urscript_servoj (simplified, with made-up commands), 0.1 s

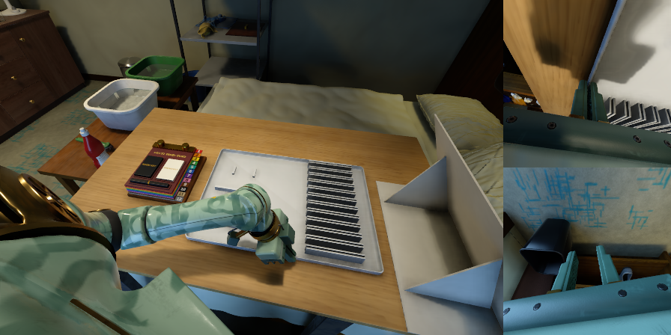R joints -21 18 -13 46 128 27 -73, 23 -443 456, 10 -41 -91, 79 59 -18, 30. L joints 14 37 -35 121 68 -85 8, 381 128 801, 23 -45 -86, 88 47 -1, 3. Torso joints 324. Base. Head 39 46. Camera 133 50 1361, 54 44 -72, 63 -78 0
right: servoj([-0.3704, 0.3116, -0.2333, 0.8108, 2.2358, 0.4728, -1.2687])
right: rq_move(186)
left: servoj([0.2457, 0.6485, -0.6153, 2.1125, 1.1865, -1.4855, 0.1425])
left: rq_move(248)
set_torso([0.324])
set_base([0.000, 0.000, 0.0000])
set_head([0.6811, 0.8018])

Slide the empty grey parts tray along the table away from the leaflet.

right: servoj([-0.3709, 0.3120, -0.2339, 0.8122, 2.2380, 0.4741, -1.2705])
left: servoj([0.2970, 0.6519, -0.6037, 2.0452, 1.2330, -1.4769, 0.1005])
left: rq_move(255)
set_base([0.000, 0.000, 0.0001])
set_head([0.6793, 0.8027])
